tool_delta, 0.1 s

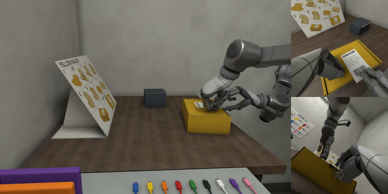R 335 243 795, -87 49 6, -49 -87 3, 17, tips 16 34 134, 26 67 135, 7 67 135, -11 43 72. L 277 231 729, 35 89 30, 94 -31 -17, 0, tips 18 -45 135, 26 -56 135, 7 -53 134, -11 -43 69. Base. Camera 315, 0 26 97, 100 -1 0

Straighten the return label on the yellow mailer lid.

R497500501t500500500i500500500m501500501r500500499 L499500503500500500500t501496499i500501500m500498501r500500500
